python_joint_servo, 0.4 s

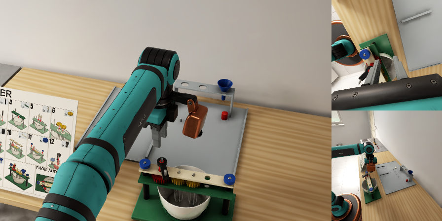R joints -1 -11 100 0 91 93, 543 6 1057, -1 0 -100, 100 -3 -1, 32. Base. Camera -219 -282 1801, 74 26 -62, 33 -94 0
arm.servo_j([-0.014, -0.188, 1.751, -0.005, 1.583, 1.615])
arm.gripper.move(0.032)
base.move(0.000, 0.000, 0.000)

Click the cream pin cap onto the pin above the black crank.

arm.servo_j([-0.065, -0.086, 1.696, -0.004, 1.531, 1.048])
